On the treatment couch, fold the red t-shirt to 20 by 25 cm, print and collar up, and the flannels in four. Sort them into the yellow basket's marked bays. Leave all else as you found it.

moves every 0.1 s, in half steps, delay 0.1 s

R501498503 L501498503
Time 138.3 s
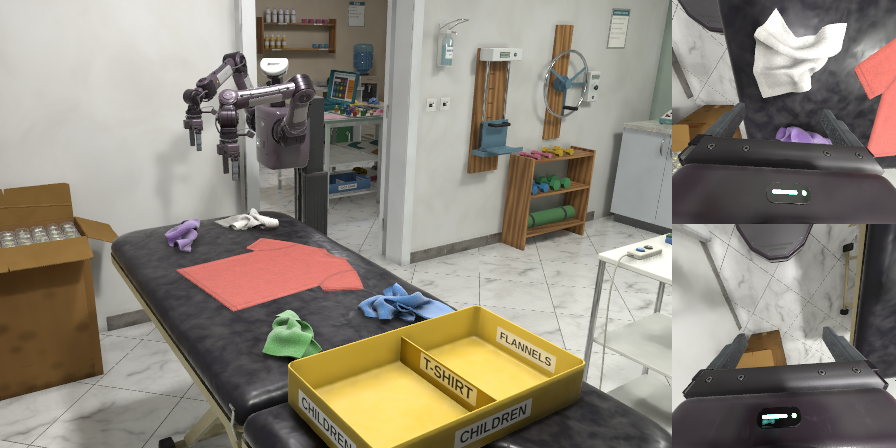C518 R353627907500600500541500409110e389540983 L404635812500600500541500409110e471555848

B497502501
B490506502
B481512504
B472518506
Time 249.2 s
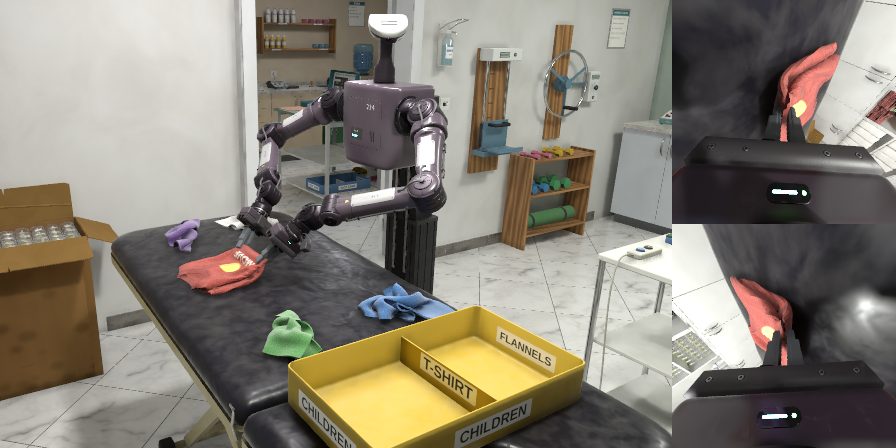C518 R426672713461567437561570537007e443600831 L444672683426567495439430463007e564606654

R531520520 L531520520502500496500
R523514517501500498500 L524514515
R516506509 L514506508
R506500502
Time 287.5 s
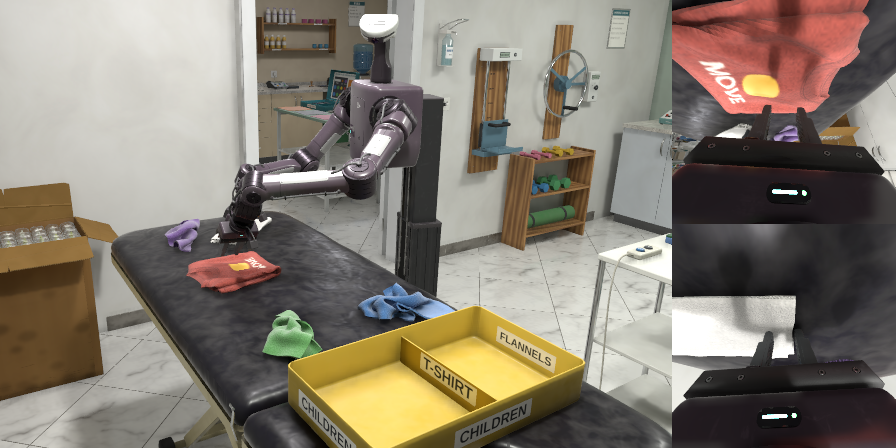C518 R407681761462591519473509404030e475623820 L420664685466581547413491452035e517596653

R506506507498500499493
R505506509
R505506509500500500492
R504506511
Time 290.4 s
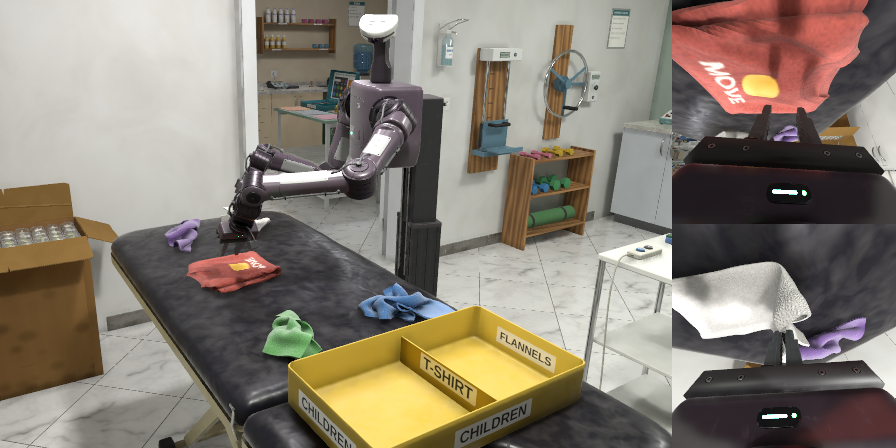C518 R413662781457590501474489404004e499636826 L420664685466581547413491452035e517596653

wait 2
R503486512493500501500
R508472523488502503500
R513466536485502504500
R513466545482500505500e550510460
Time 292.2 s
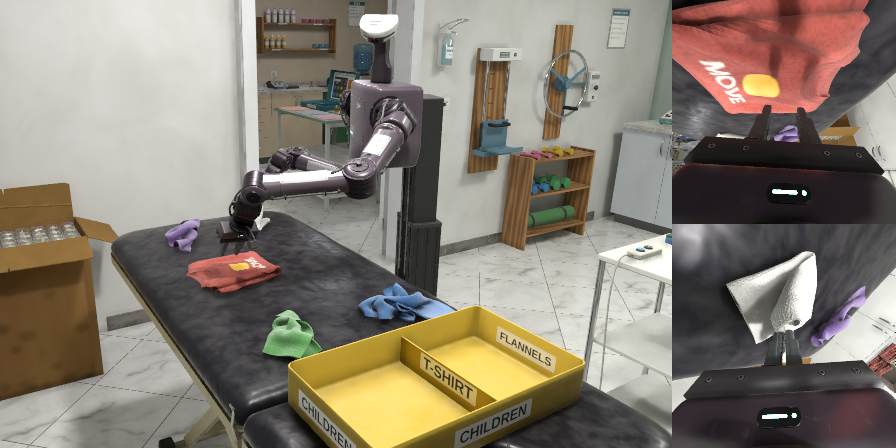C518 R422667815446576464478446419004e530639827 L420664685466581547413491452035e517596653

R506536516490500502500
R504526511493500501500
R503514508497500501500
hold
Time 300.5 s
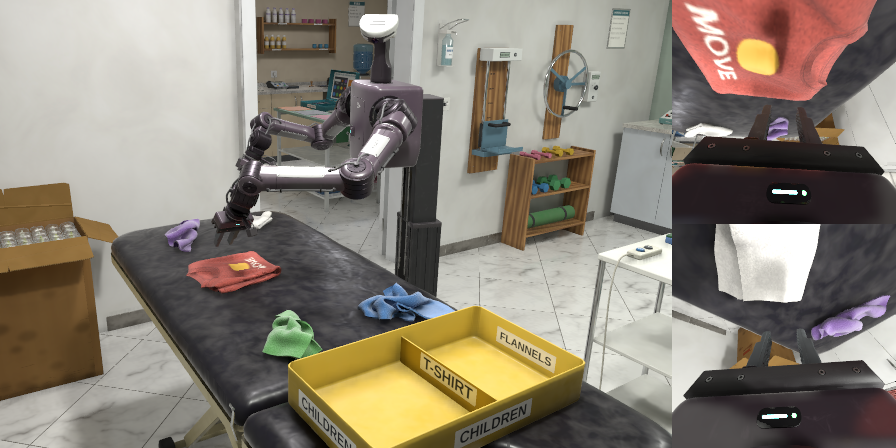C518 R406650816457589486493481402036e488606875 L413657693461582541422494438035e514597655

R432468445503466508500e432464471 L462464553502468496500
R433474447503468508497e439478459 L461468555500468496500
R433480447503468508500 L459472554500468496500
R434486446504468506500 L459476554502468496500
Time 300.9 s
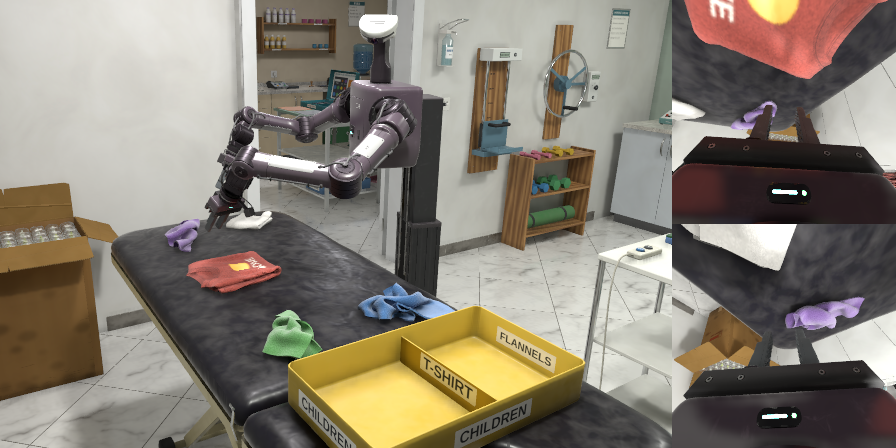C518 R390643805457588479519486403033e474598869 L404649705454583531439496421032e507598660

R438490447506468507500 L461480555502466496500
R438490447505468509500 L461480555500466496500
R439492450505470509500 L461480555500466496500
R441492451504470506497 L460480557502466496497
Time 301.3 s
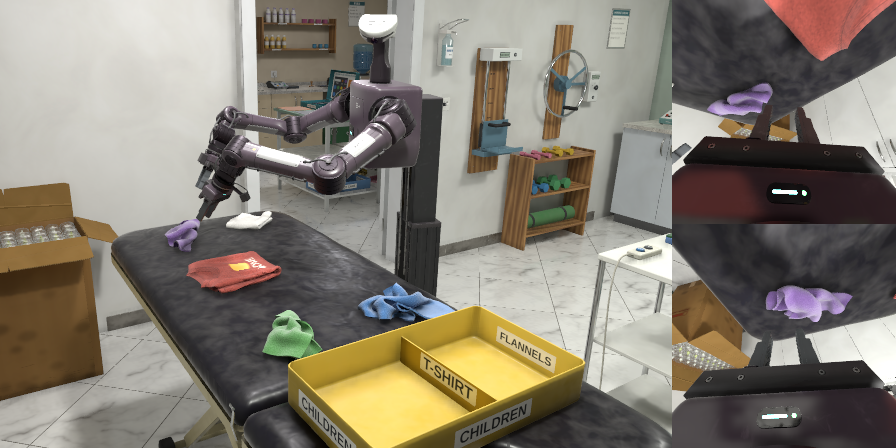C518 R375642793459586471543490410033e463596856 L394645717451585519461498408032e496597671

R441492451504470506500 L460484557502466496500
R441492451505470509500 L460486557500466496500
R447494456506474507500 L464490552500468496500
R455496463504478506500 L469492546501472498500
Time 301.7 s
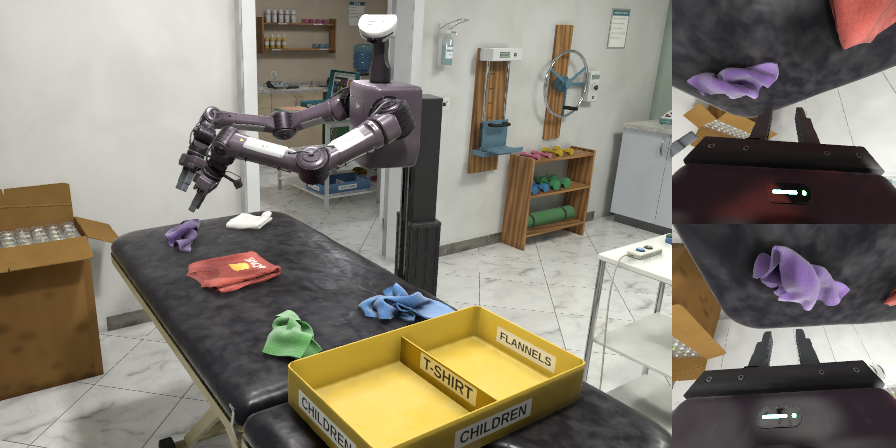C518 R361640782463586465563496423033e454589840 L385642729451587506486500401032e484593687

R469496471502482505500 L477494534501478498500
R478496480503488503500 L484496526501482498500
R492496488501494503500 L494496515500490500500
hold
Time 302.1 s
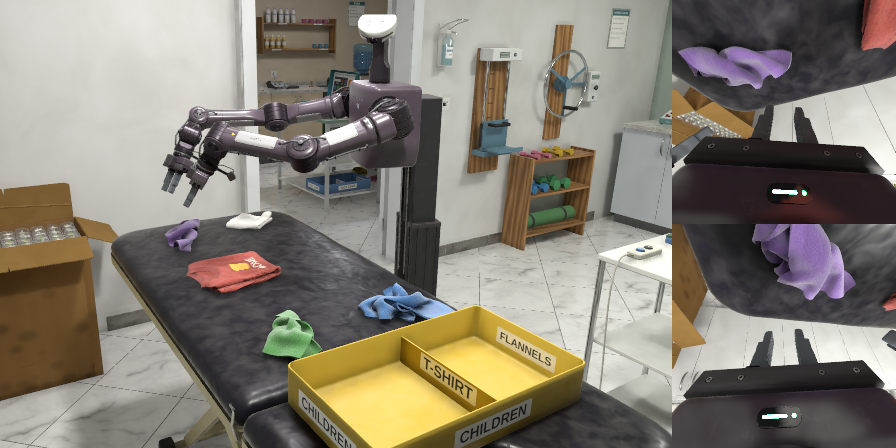C518 R352640775465585461574499432030e448577822 L378641738452588498505500400029e478588701

R510500502502500501500
R510498502 L504498500500500500500
L504498500
hold
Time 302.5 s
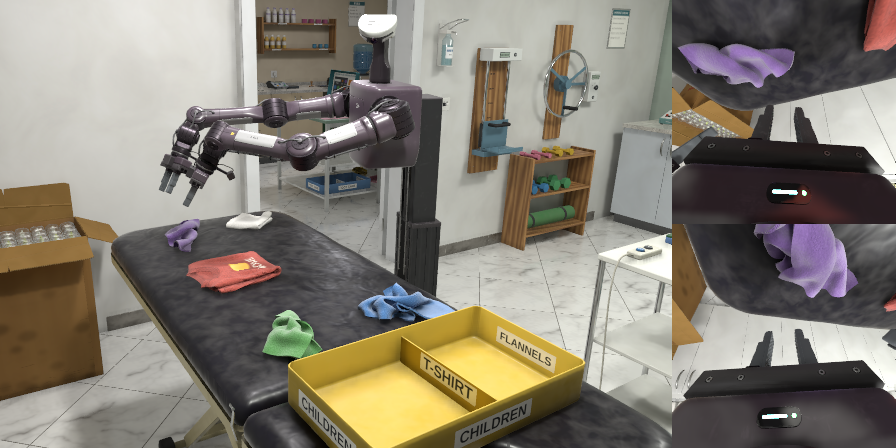C518 R351640774465585461575500433030e448575818 L378641739452588497506500400029e478588702

hold
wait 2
L503498497
hold
hold
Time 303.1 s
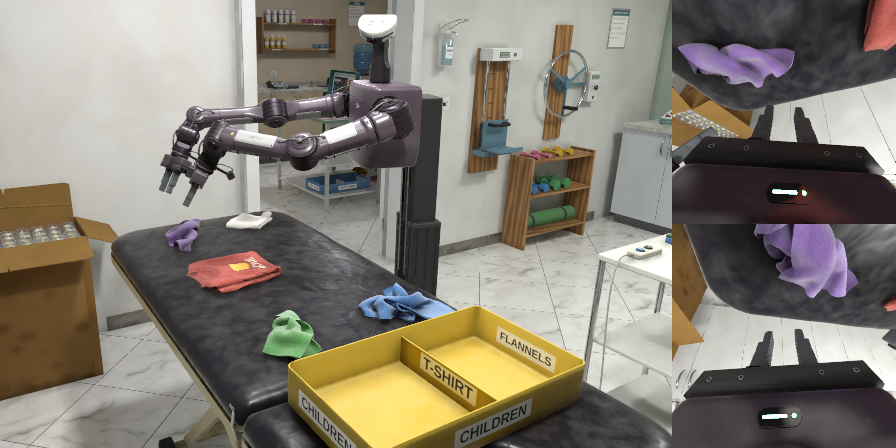C518 R351640775465585461574500433030e448575819 L378641739452588497506500400029e478588702

L505498498
R513502499 L505502498
R513516499e500516489 L505516498e498510506
R511532500e500530489 L505534498e498528506
R511546500e500536485 L503546497e498536506
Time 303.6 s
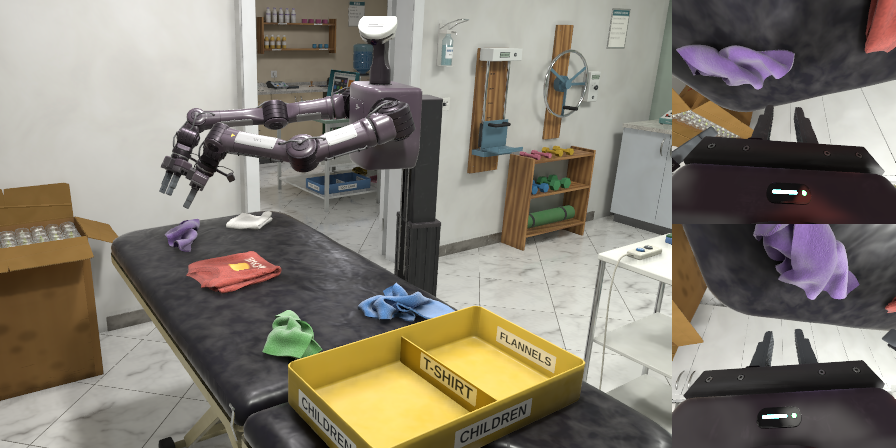C518 R351643775465586462574500433030e448576819 L378644739452588497506500400029e478589702

R512546498e500534485 L503546499e498538506
R512540498e500538489 L505542498e498540506
R513534501e501540492 L505538498e498538506
R513538501e499540491 L504538500e497538507
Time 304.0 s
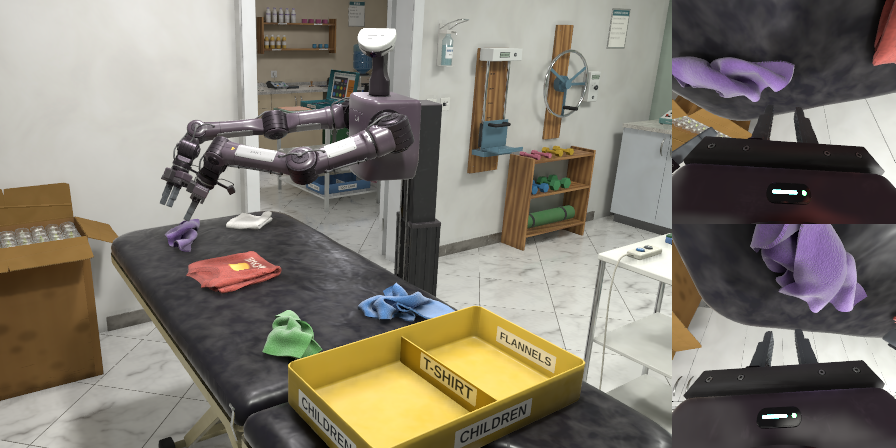C518 R351654774465585461574500433030e448585818 L378654738452588497506500400029e478598702

R513540501e499540491 L504540500e497540507
R512534498e500540496 L504536500e497538507
R511520500e499532497 L503522497e497528507
R513506501
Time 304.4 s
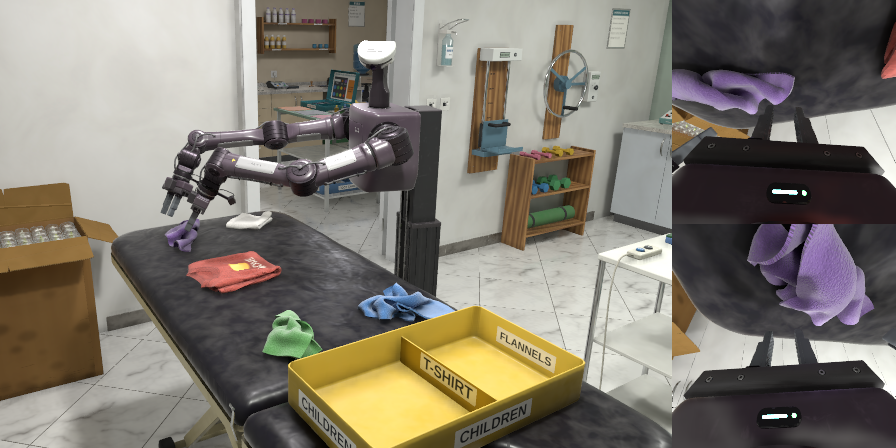C518 R351662774465585461574500433030e448595818 L378663738452588497506500400029e478608702

hold
hold
hold
hold
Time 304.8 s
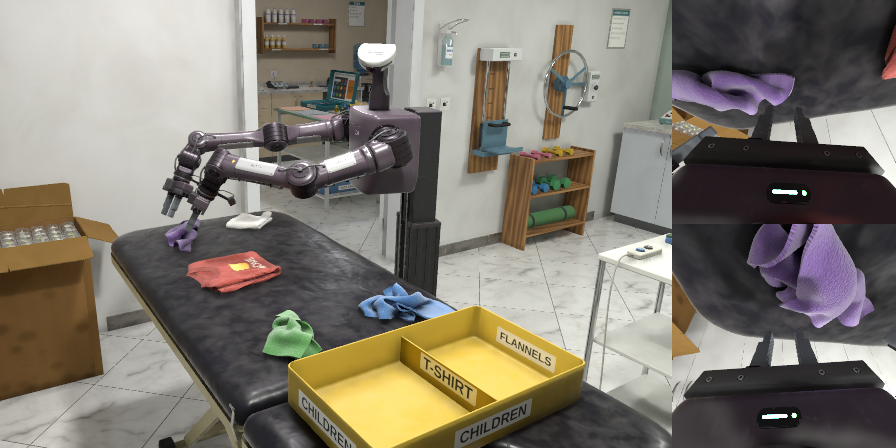C518 R351662775465585461574500433030e448597819 L378663738452588497506500400029e478610702

R511516494500512500500 L498522495500494500500
R513534490500526500500 L492542492500486500500
R513542490499530502500 L491548492500484500500
R511536490497528501500 L491542492501486503500
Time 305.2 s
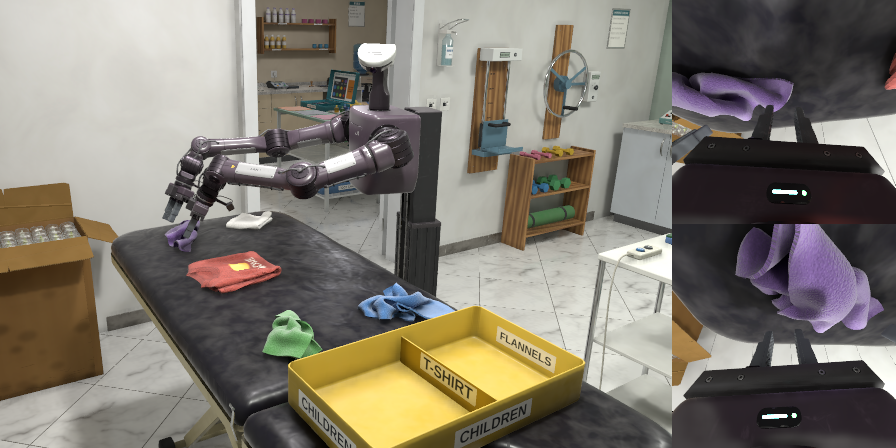C518 R352668773461586466565500424030e449604823 L376669737453588494513500401029e478611704

R509522493 L496526494502492501500
R507504494500504500500 L502508494500496500500
hold
hold
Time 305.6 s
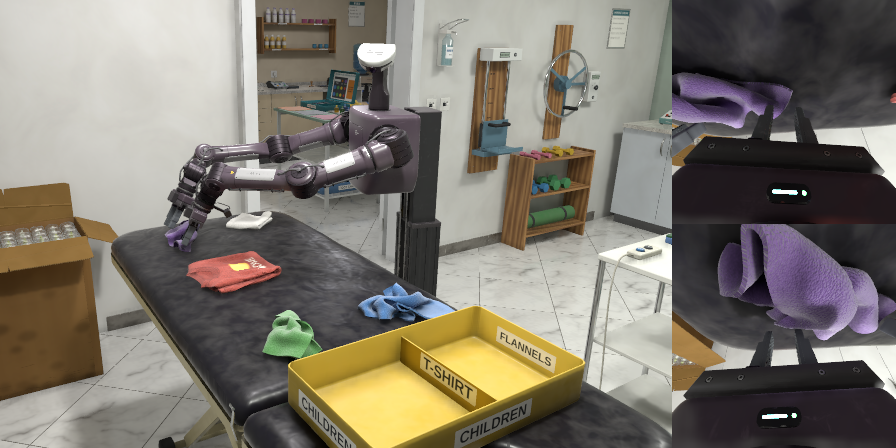C518 R352672772458585470558499418030e451610825 L374674736453588491518500402029e478611708

hold
L504498500
hold
R507496499
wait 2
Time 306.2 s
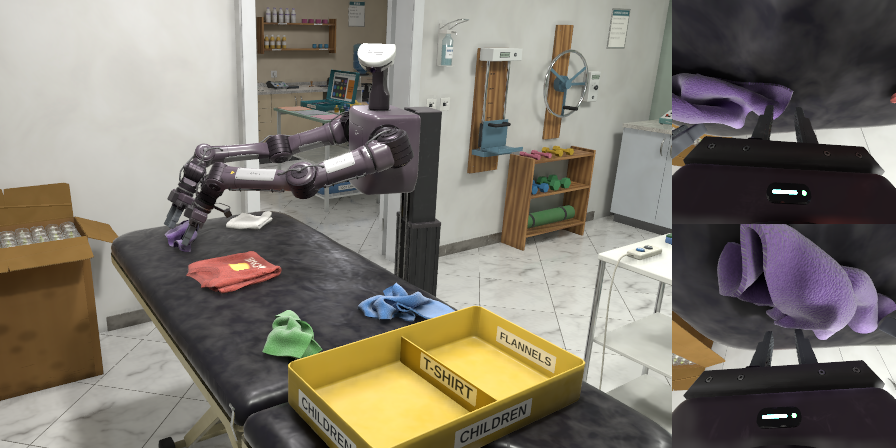C518 R353672772458585469558499418030e451610825 L374674737453588491518500402029e478611708

hold
R504512502502506501500 L505510498
R501526503502512501500 L506522496
R499534502500514500500 L508528497
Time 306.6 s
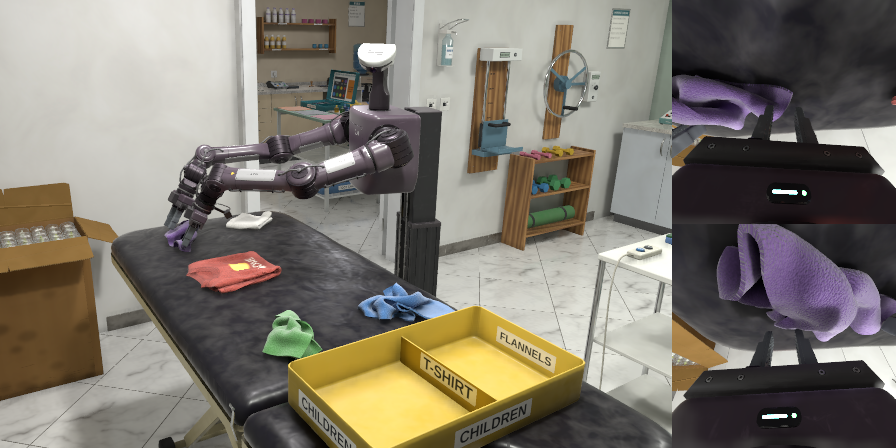C518 R352674772457585471555500417030e451610825 L374676736453588491518500402029e478612708

R499530502499514502500 L508524497502502501500
R501516503 L507514499
R504502500 L505502498
R506498501
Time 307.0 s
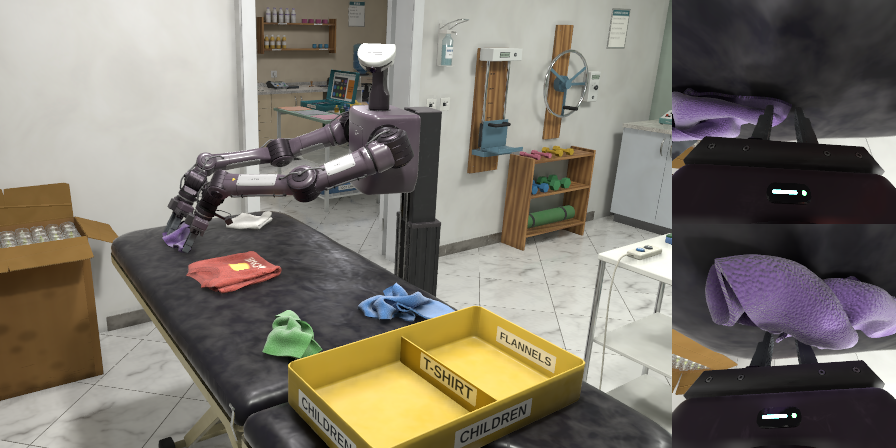C518 R351679773454585474549500413030e452613824 L375681736453588492517501402029e479614707

hold
hold
hold
R504500500 L504500500
R504502500 L504502500
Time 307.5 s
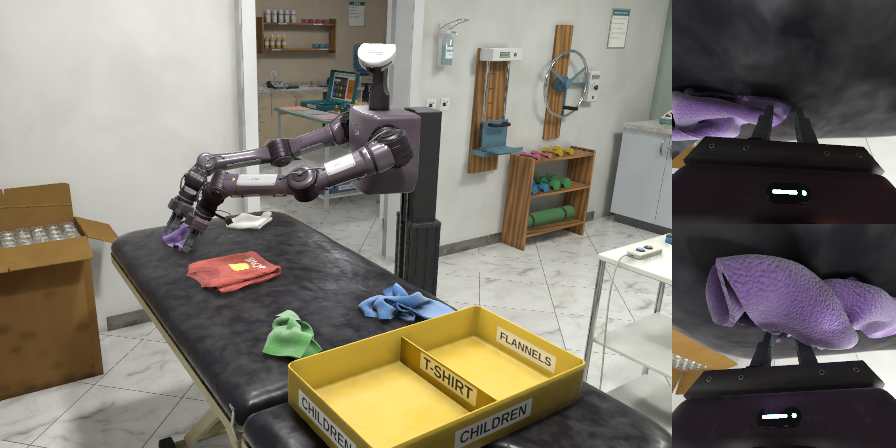C518 R351679773454585474549500413030e452613824 L375681736453588492518501402029e479614707

R507502499 L505502498
R507502499
L505502498
R504502500
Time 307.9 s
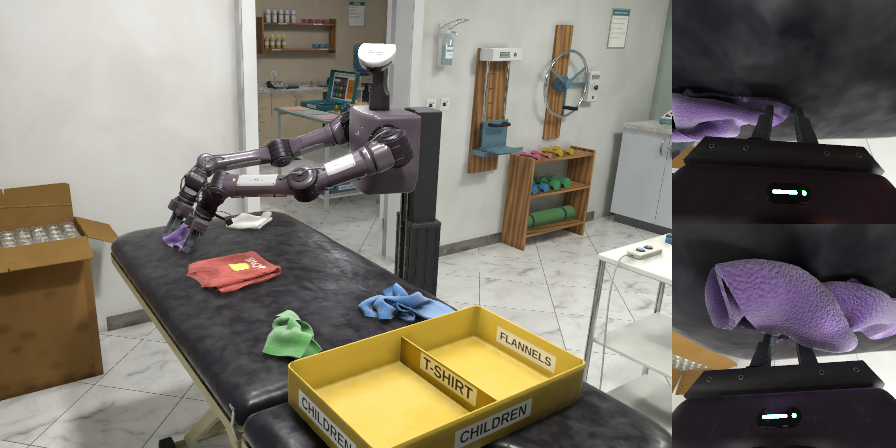C518 R351680773454585474549500413030e452613824 L375681736453588492517501402029e479614708

L505502498
hold
R506502501 L505502498
L505504498
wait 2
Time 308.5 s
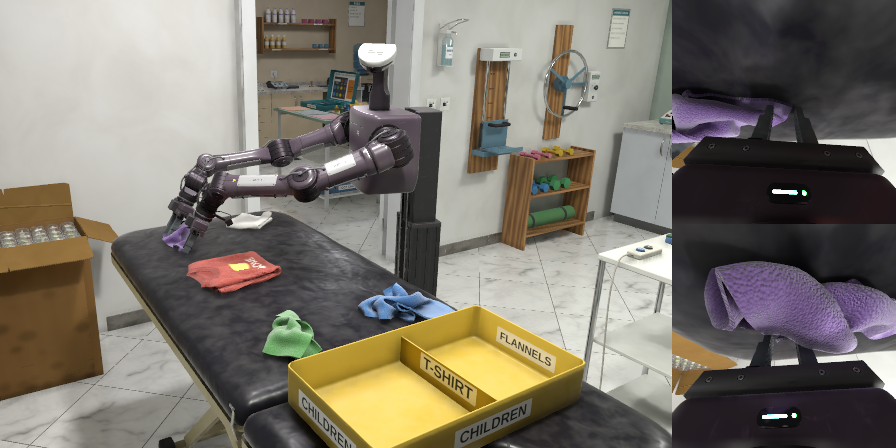C518 R351680773454585474549500413030e452613823 L375681736452588492518501402029e479614708

R504504500
R504504500499500497500 L505504498502500501500
R504504500493500495500 L505504498508500501500
R506504501493500495494 L503504497511500500493
